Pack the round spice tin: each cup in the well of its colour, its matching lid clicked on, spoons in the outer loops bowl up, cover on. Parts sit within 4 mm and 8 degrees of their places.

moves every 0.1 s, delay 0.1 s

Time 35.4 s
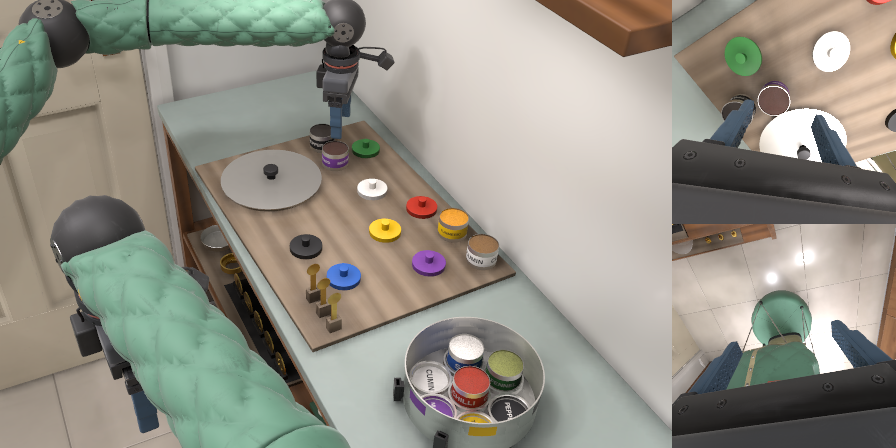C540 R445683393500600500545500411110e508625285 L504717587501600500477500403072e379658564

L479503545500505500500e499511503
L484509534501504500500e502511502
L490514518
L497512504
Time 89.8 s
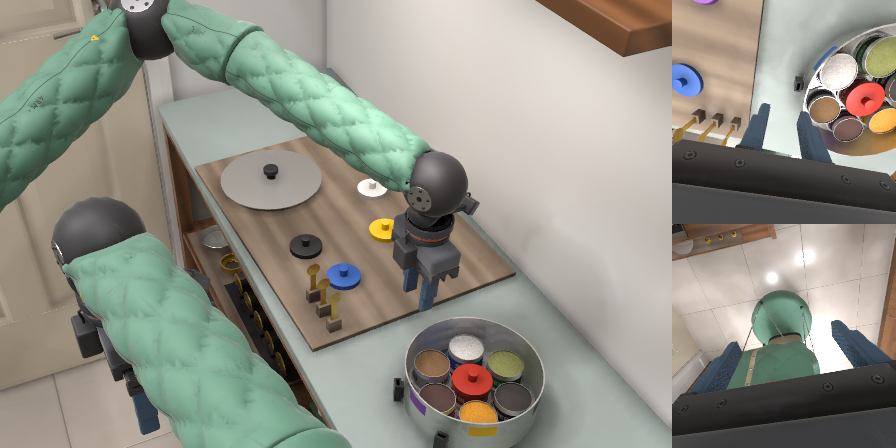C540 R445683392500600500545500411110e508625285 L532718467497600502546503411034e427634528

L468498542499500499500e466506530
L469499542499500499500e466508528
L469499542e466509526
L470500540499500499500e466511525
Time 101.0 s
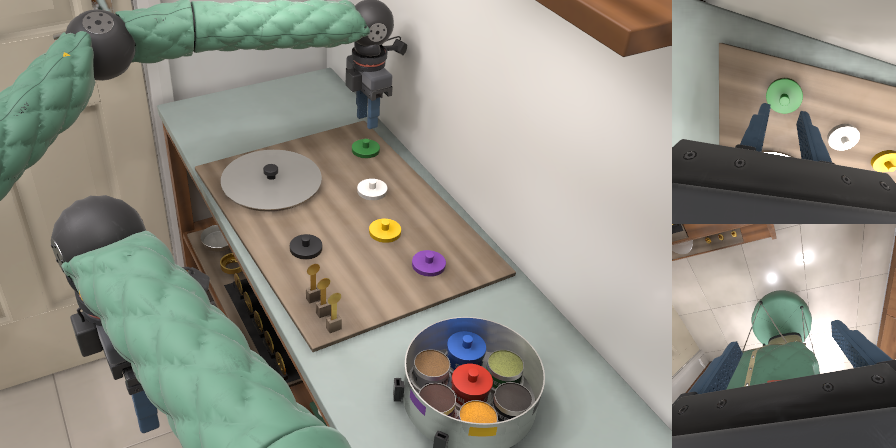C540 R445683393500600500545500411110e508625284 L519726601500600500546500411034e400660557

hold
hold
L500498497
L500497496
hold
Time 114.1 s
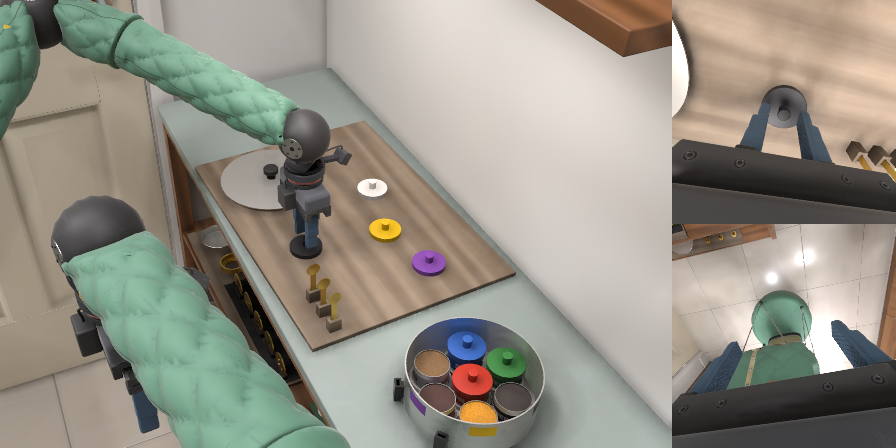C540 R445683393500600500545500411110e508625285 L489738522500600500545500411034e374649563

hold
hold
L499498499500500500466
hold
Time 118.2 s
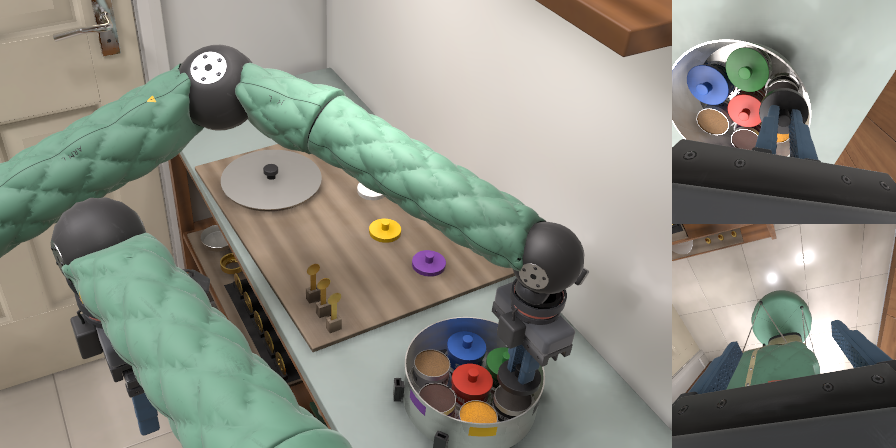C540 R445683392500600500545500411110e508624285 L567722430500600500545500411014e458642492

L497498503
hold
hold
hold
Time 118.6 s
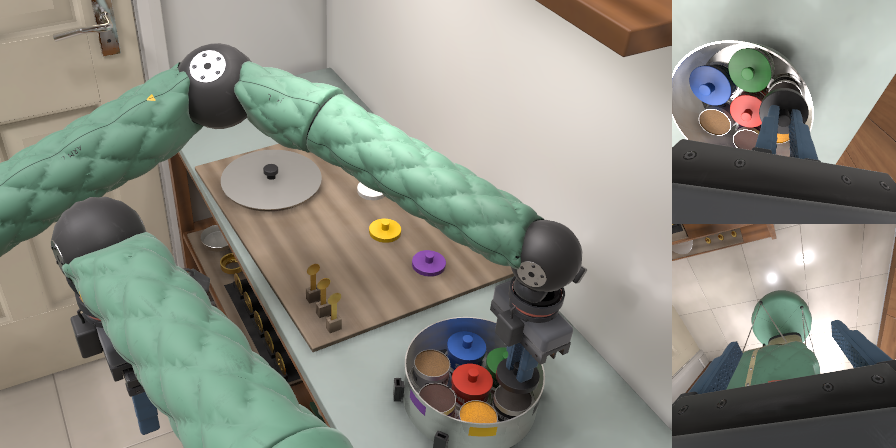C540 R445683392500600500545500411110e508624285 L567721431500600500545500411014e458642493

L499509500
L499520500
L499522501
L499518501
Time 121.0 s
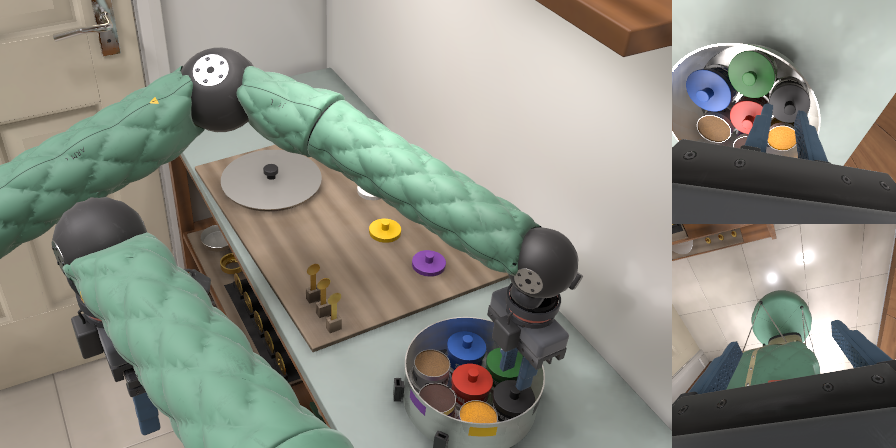C540 R445683392500600500545500411110e508624285 L566723434500600500545501411028e458645495

L481490545499499500506e483500530
L480498551e480502533
L479499551500500500500e480504533
L479498550e479505532
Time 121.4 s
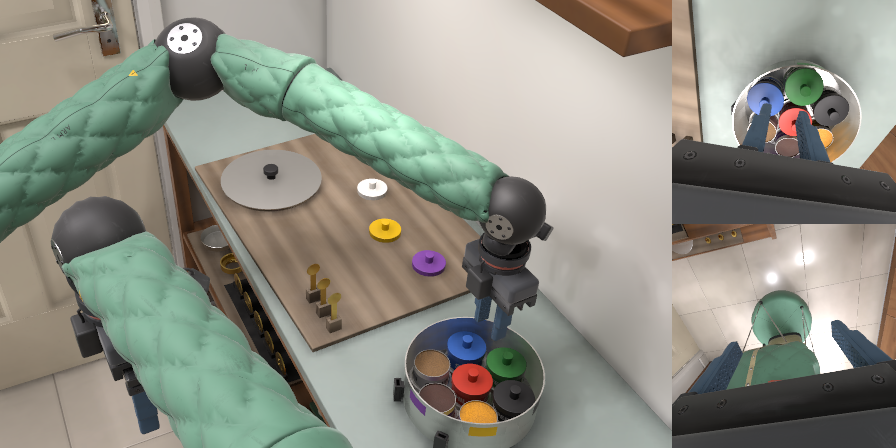C540 R445683392500600500545500411110e508624285 L558719453500600500546500411034e448640508

L479498550e479505530
L478498550e478506529
L478498552e477506529
L479499550e478507526
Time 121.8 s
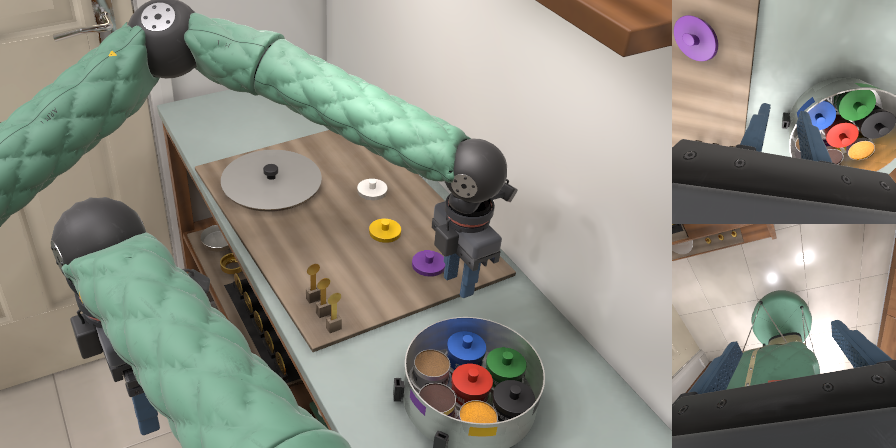C540 R445683392500600500545500411110e508625285 L549719475500600500546500411034e436639523

L479499551e477508526
L478499550e477509525
L479498551e477509523
L479499550e478509521
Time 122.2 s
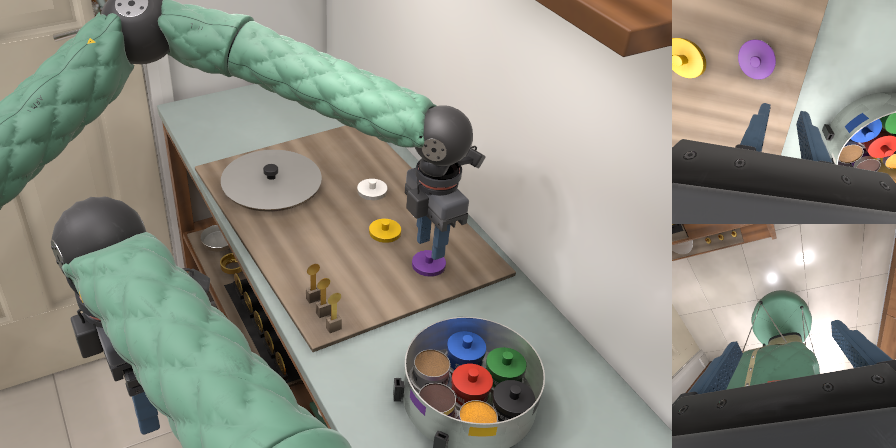C540 R445683392500600500545500411110e508625285 L540719497500600500546500411034e423640535

L479499550e478509520
L479498550e479510519
L479499549e480510517
L480503546e482511515
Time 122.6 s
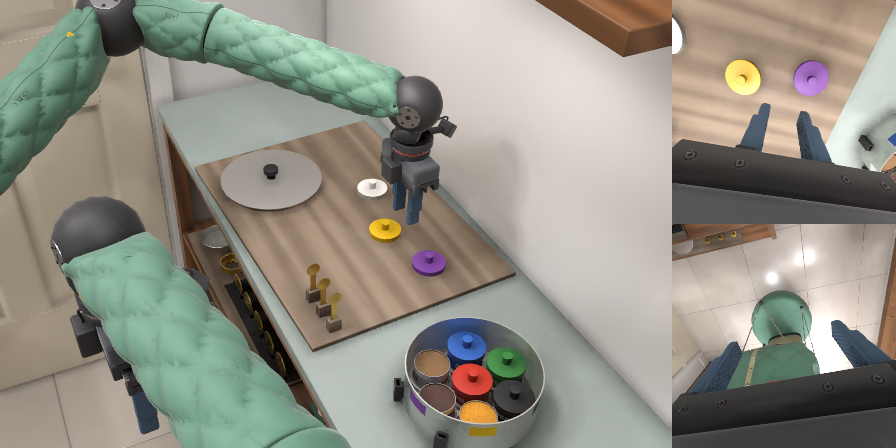C540 R445683392500600500545500411110e508625285 L531719519500600500546500411034e411642545

L484506539e487512512
L489512525
L495514510
L498510502
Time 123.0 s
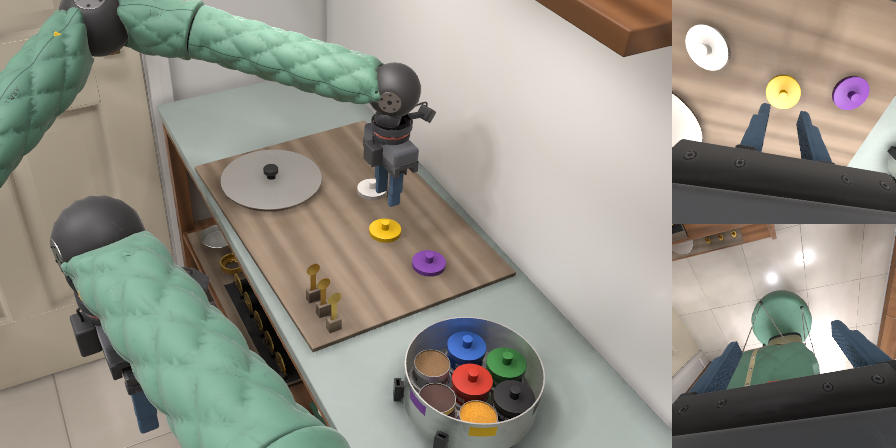C540 R445683393500600500545500411110e508625285 L526724534500600500546500411034e402646551

hold
hold
hold
hold
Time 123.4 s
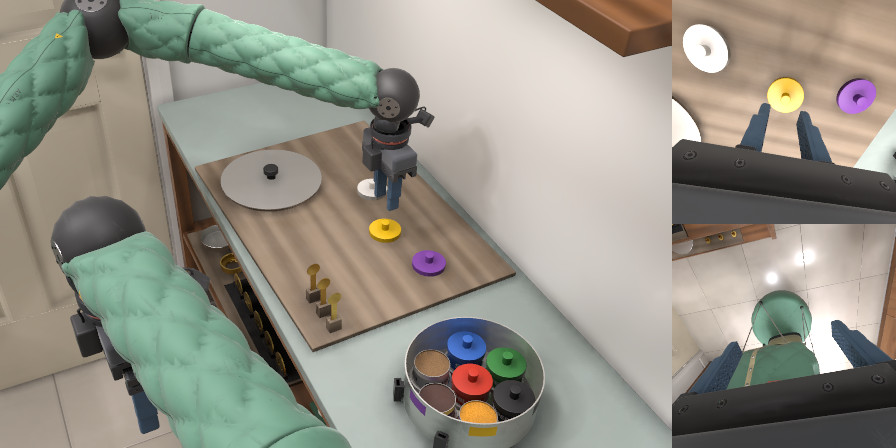C540 R445683392500600500545500411110e508625285 L525725534500600500546500411034e402647552

L500499499
L500499497
hold
hold
hold
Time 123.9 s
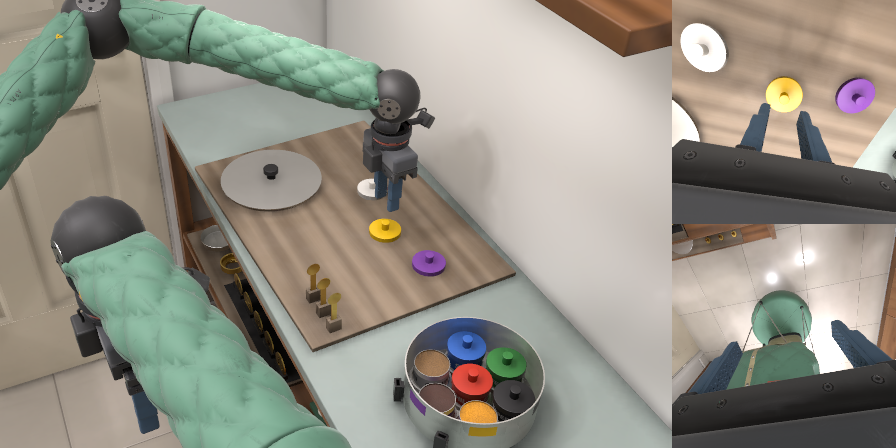C540 R445683392500600500545500411110e508625285 L526726533500600500546500411034e402647552

L499509499
L500520499e510512499
L500526500e511513499
L500524500e510515500
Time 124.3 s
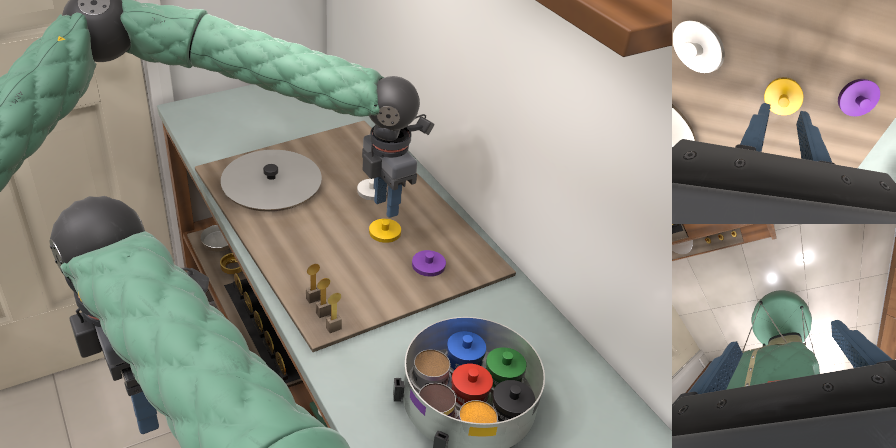C540 R445683392500600500545500411110e508625285 L526730533499600500546500411034e403649552

L499521499e509514500
L499515499e509511499
L499506499
hold
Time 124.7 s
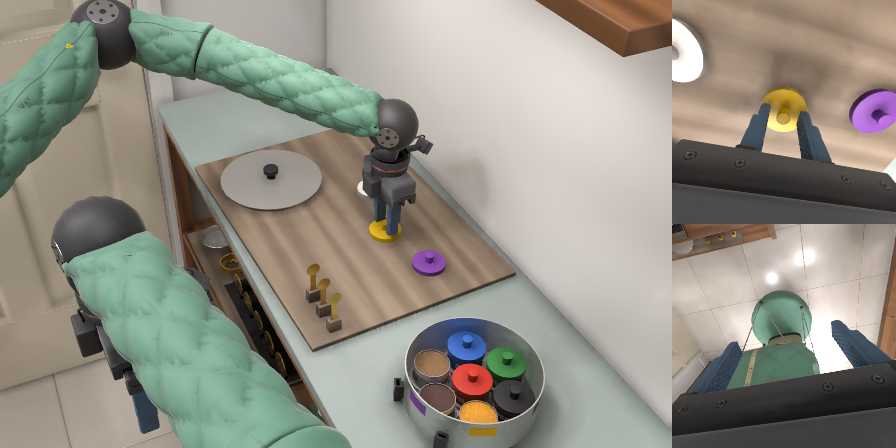C540 R445683392500600500545500411110e508624285 L526740533500600500546500411034e404653553

hold
L499498500500500500466
hold
hold
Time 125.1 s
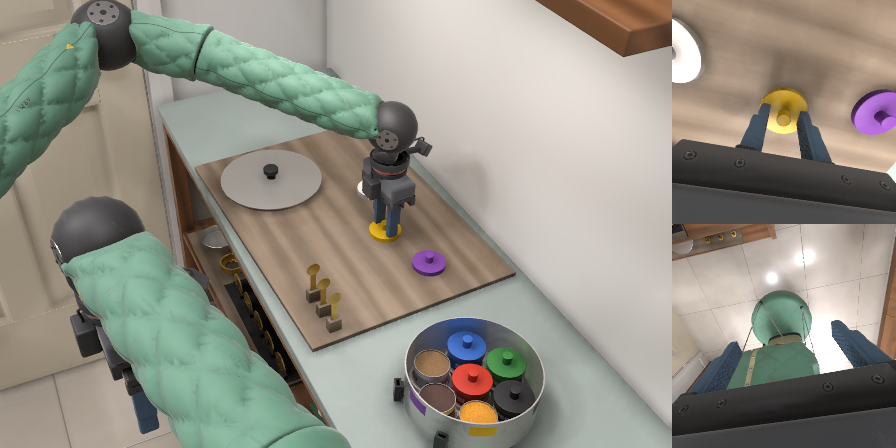C540 R445683392500600500545500411110e508624285 L526740533500600500546500411032e404653553

hold
hold
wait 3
L500487499
L500475499
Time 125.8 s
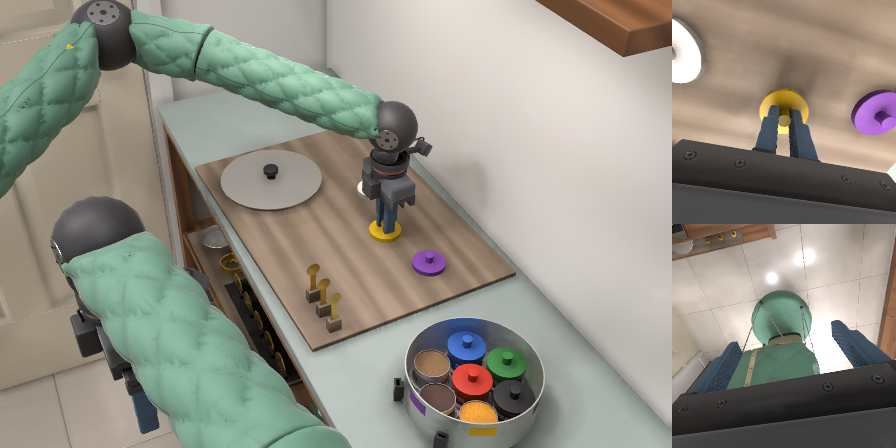C540 R445683392500600500545500411110e508624285 L526740533499600500546500411014e404653553

L500462497e502488494
L500454492e503483492
L503455479e509484489
L507464467e517486485
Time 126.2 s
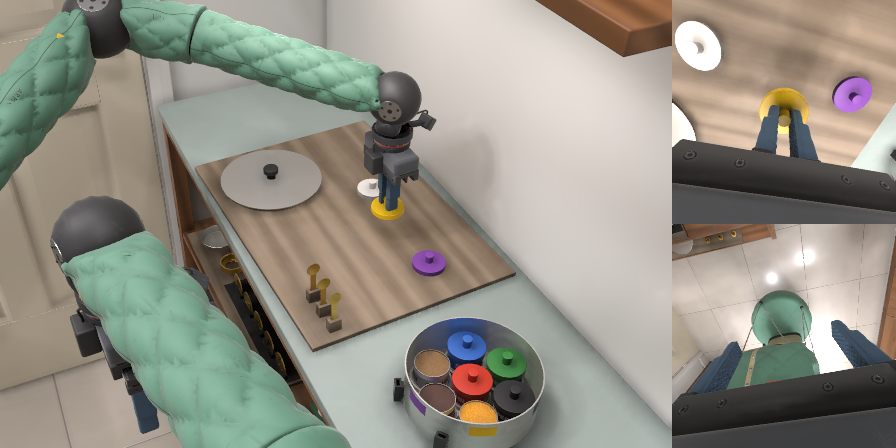C540 R445683392500600500545500411110e508625285 L526723531500600500546500411014e403646551

L510477457e522490483
L512488450e526494482
L512496448e529496480
L512498447e530497479
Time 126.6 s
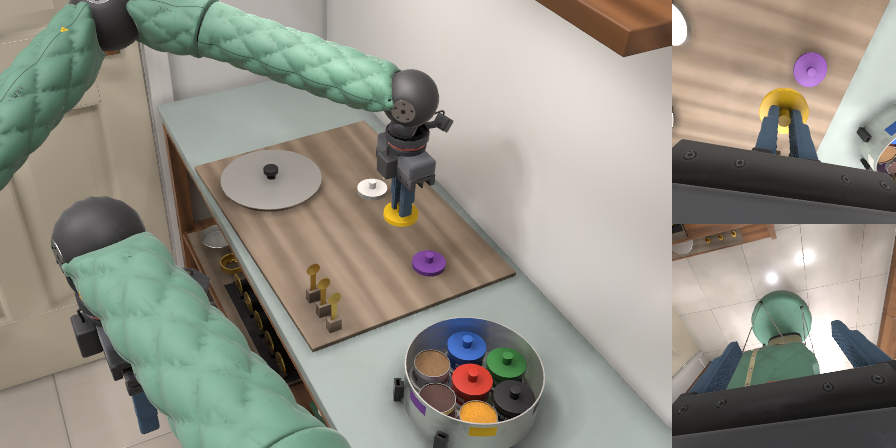C540 R445683392500600500545500411110e508625285 L531715512499600500546500411014e409640545

L512498447e530498478
L512498447e530499477
L511498447e531500476
L511498447e531501475
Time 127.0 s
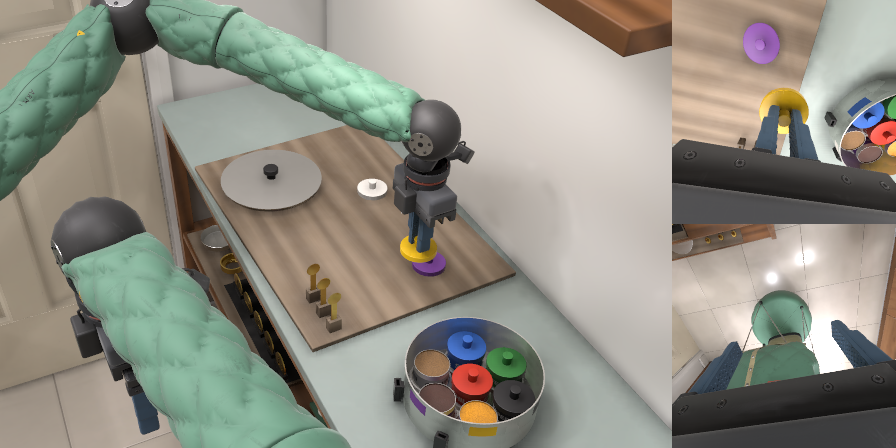C540 R445683392500600500545500411110e508625285 L537715489499600500546500411014e420637536

L512499448e531501473
L512499448e531502471
L512498448e531502470
L511499449e530503470
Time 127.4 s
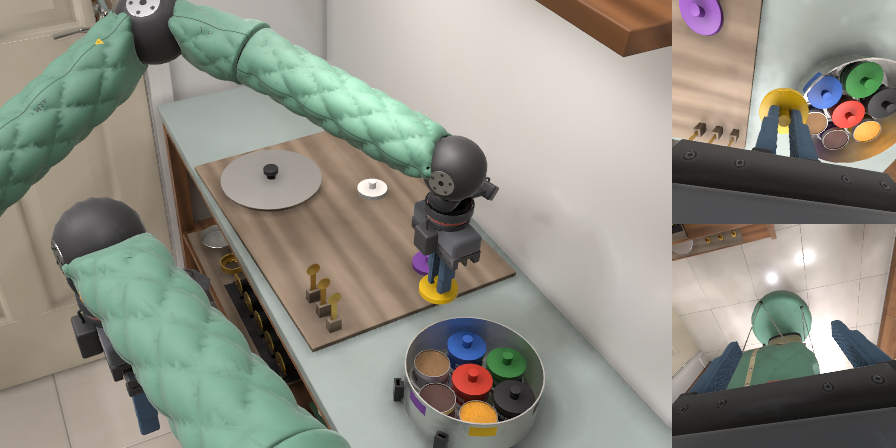C540 R445683392500600500545500411110e508625285 L543715466499600500546500411014e431635525

L511499449e529504469
L511499449e529505467
L511498449e529506465
L511499450e527507465
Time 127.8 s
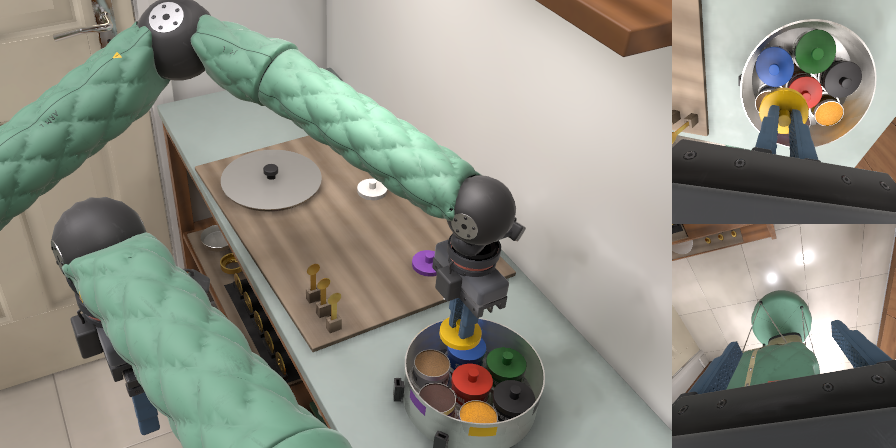C540 R445683392500600500545500411110e508624285 L548715443499600500546500411014e442634511

L510503454e526510467
L508506459e524511470
L504511475e517512481
L501514490
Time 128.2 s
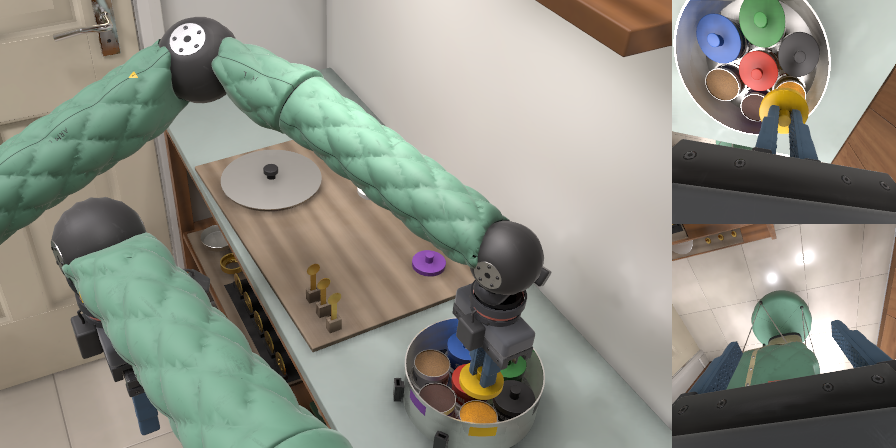C540 R445683392500600500545500411110e508624285 L553718424499600500546501411014e452635498

L499509498
L499502501
hold
hold
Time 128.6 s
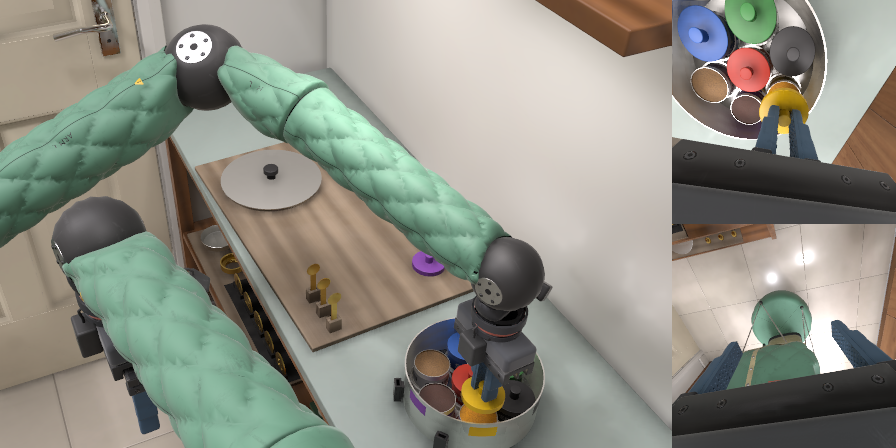C540 R445683392500600500545500411110e508624286 L553721423499600500546500411014e454637496

hold
hold
L498498501
L498498502
L498498502
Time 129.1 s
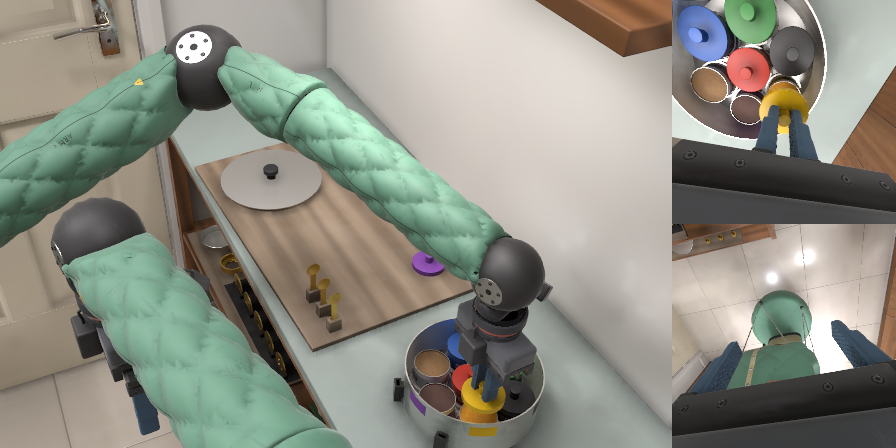C540 R445683392500600500545500411110e508624285 L553721423499600500546500411014e454637496

hold
hold
hold
L499509500
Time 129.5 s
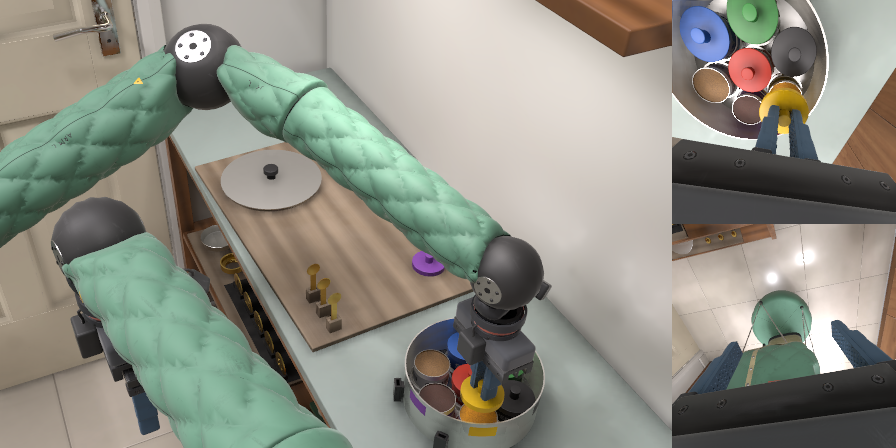C540 R445683392500600500545500411110e508624285 L553721423499600500546500411014e454637496

L499520499
L499522499500500499500
L499517500e507511496
L498512501e506509496
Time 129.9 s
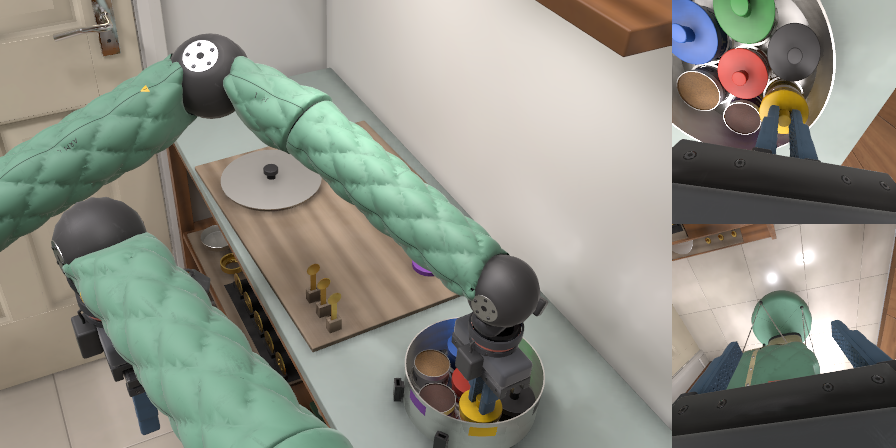C540 R445683392500600500545500411110e508624285 L553729423500600500546500411014e455640497

L498508500
L498508500
L499510500
L499510501
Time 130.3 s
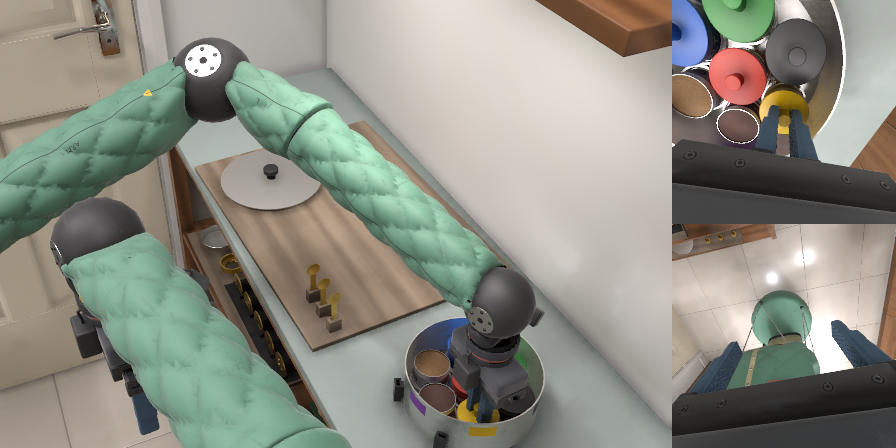C540 R445683392500600500545500411110e508624285 L553734423500600500546500411014e456642497

L499513501
L499514501
hold
hold
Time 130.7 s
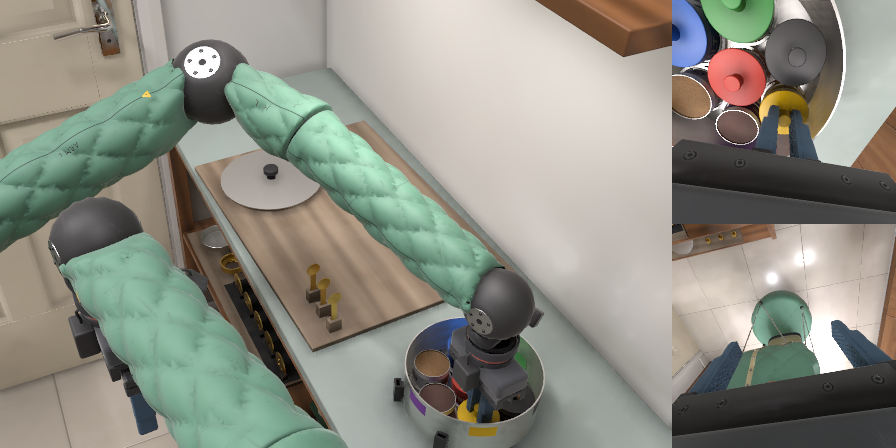C540 R445683392500600500545500411110e509624285 L553734423501600500546500411014e456643497

L498507501
L498501501500500501514
L498500501
hold
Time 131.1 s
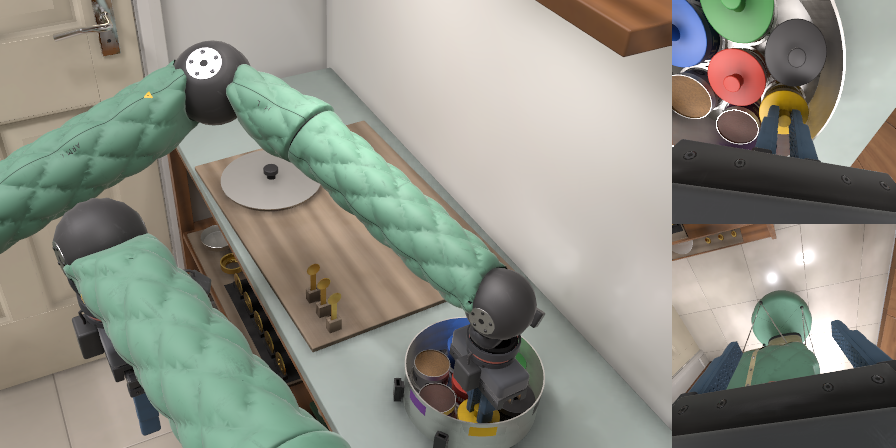C540 R446684392500600500545500411110e509625285 L553734423500600500546500411016e456643497

L498499500
L498497500
L498488500e502498495
L498476502
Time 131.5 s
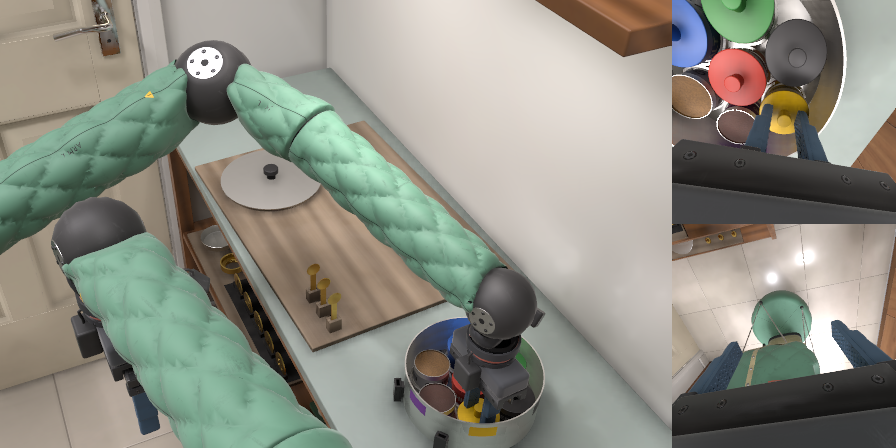C540 R445683392500600500545500411110e508624285 L553734423499600500546500411028e456643497

L498465511
L496464523
L495474539e486494519
L494489550500500500506
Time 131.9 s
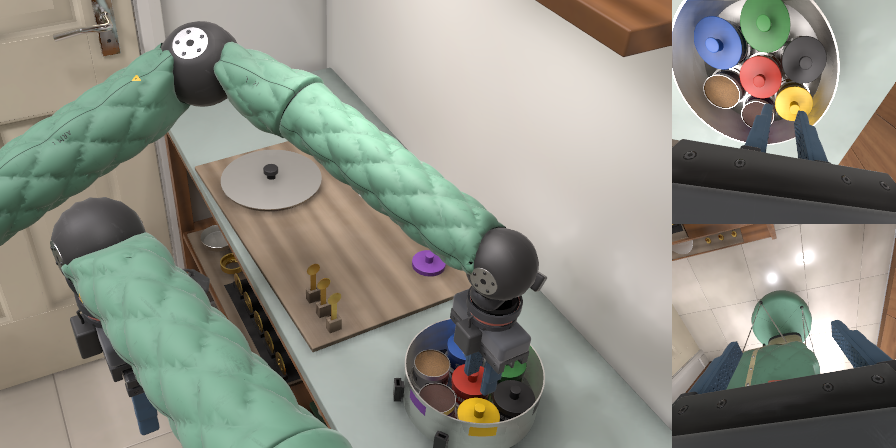C540 R445683392500600500545500411110e508624285 L552720429500600500546500411028e452637500

L494498555
L494500556e485510529
L494499556e484507526
L493498553e485508524
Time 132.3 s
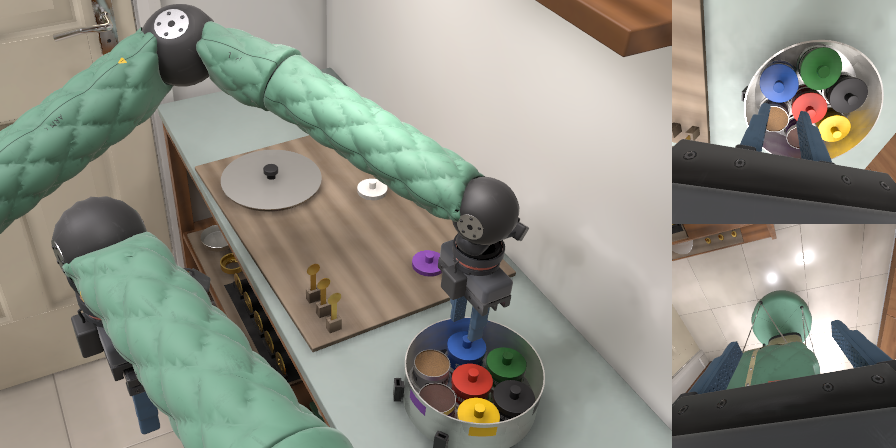C540 R445683392500600500545500411110e508624285 L550719453500600500546500411034e443637513

L493498555e484511525
L494498554e485512523
L494499555e486512521
L494499556e486512520
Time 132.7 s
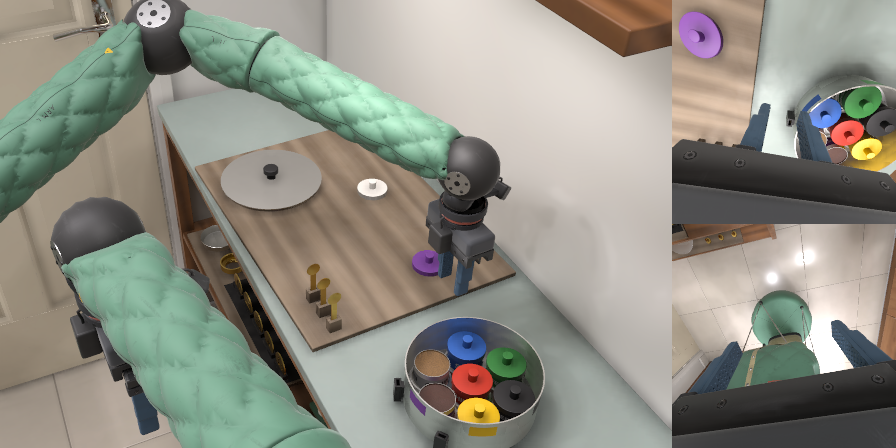C540 R445683392500600500545500411110e508624285 L548719477500600500546500411034e434639524

L493499556e487512519
L493499555e488513518
L494502551e490513515
L495507543e494514511
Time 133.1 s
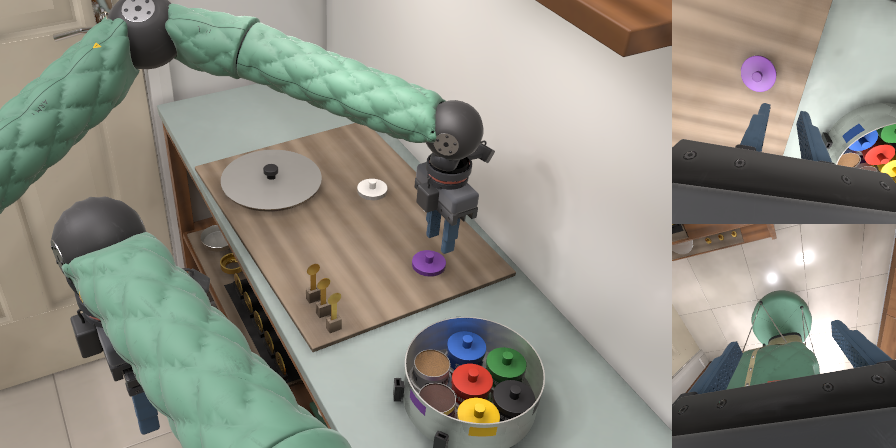C540 R445683392500600500545500411110e508624285 L545719501500600500546500411034e426642534

L496512528
L498514512
L499509502
L499503500
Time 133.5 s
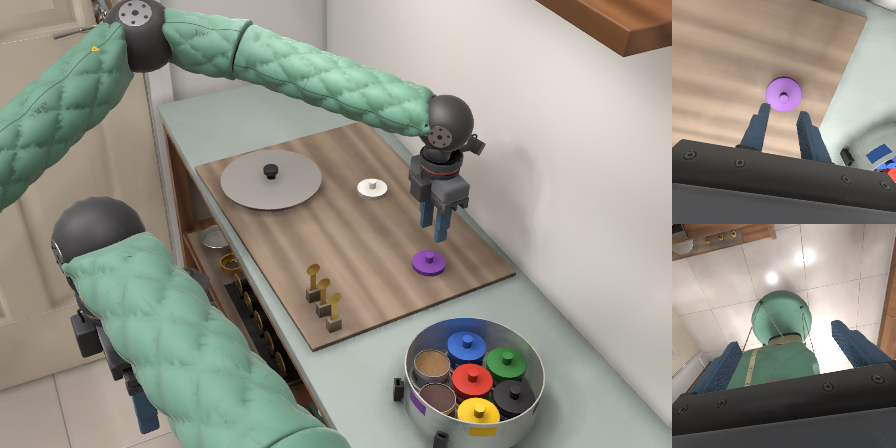C540 R445683392500600500545500411110e508625285 L544725511500600500546500411034e422646538

hold
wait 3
L499498499
L499498498
hold
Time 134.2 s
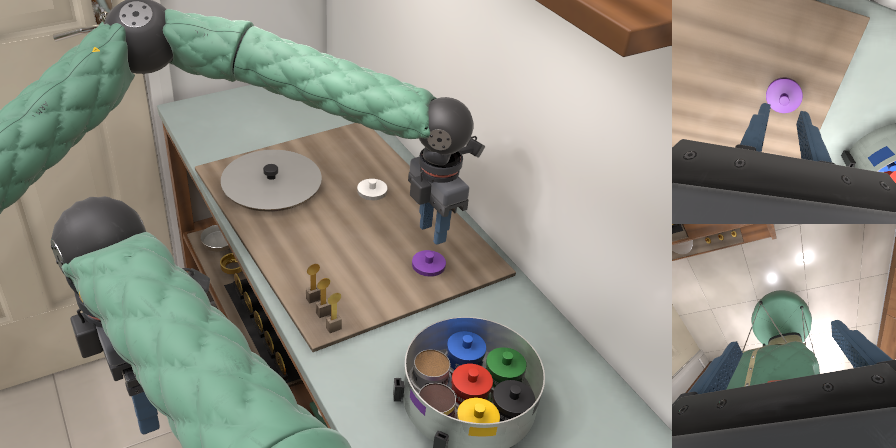C540 R445683392500600500545500411110e508625285 L544726511500600500546500411034e423646539

hold
L499499500
hold
L499505500
L498515500
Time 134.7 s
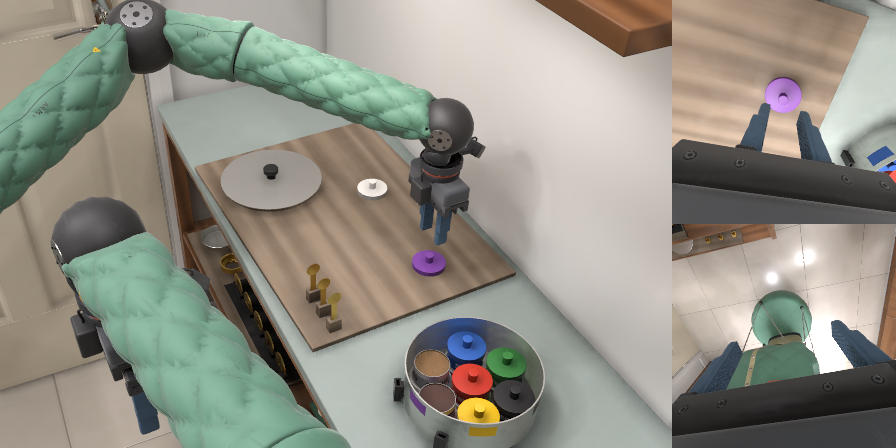C540 R445683392500600500545500411110e508625285 L545726511500600500546500411034e423646538

L498523500e508514499
L498525500e508514499
L498523500e509515499
L499518500
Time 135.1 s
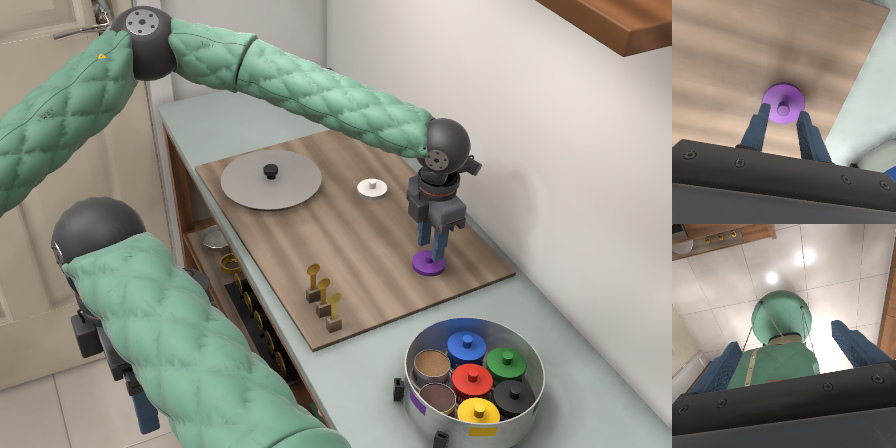C540 R445683392500600500545500411110e508625285 L544736511500600500546500411034e424650539

L499511500
L499504500
L499499500500500499500
L499498500500500499466
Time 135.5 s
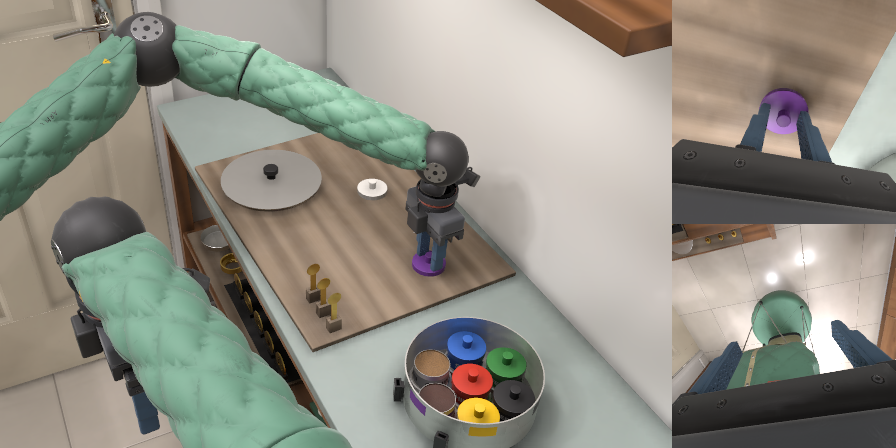C540 R445683392500600500545500411110e508624285 L544741511500600500546500411034e425653540

hold
hold
hold
hold
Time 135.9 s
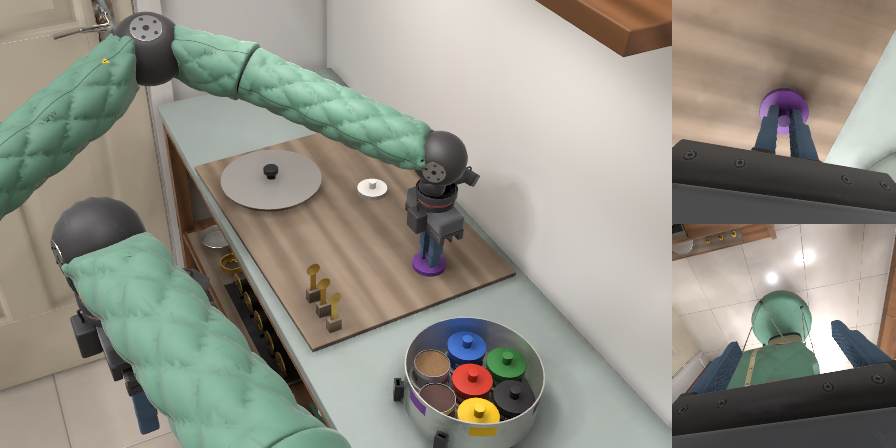C540 R445683392500600500545500411110e508625285 L544741511500600500546500411014e424653540

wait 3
L499487500
L499474499
L499461497e502487493
L498453492e502483491
